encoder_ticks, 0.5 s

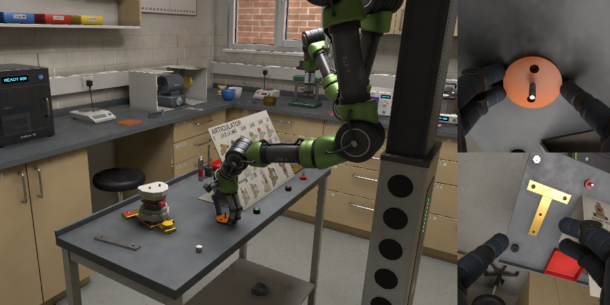R joints 32 5 133 -21 -102 -158, 387 -458 333, 0 0 -100, -42 91 0, 48, tips 0 -33 145, 12 32 147, -12 32 146. L joints 2 -22 102 21 -44 146, 368 204 17, 0 0 -100, 93 -36 -1, 52, tips 0 35 146, 12 -35 147, -12 -34 147. Torso joints 837. Base. Camera -280 1204 590, 52 -81 -29, -84 -54 2
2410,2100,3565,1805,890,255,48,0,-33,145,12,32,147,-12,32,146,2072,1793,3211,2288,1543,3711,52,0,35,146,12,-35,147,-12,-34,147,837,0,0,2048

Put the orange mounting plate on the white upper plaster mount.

2410,2100,3564,1804,889,255,49,0,-34,145,12,32,147,-12,32,147,2107,1803,3280,2289,1460,3711,37,0,30,145,12,-32,146,-12,-31,146,837,0,0,2048
